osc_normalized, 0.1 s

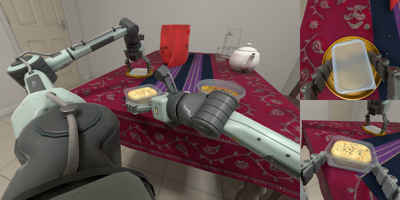R 252 430 17, -9 94 -34, 100 9 0, 106. L 354 750 22, 32 47 -82, 83 -56 0, 87. Camera 106 83 223, 37 80 -48, 91 -42 0

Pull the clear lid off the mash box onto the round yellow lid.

[0.000, 0.000, 0.000, 0.000, 0.000, 0.000, -0.76, 0.000, 0.000, 0.000, 0.000, 0.000, 0.000, -0.74]
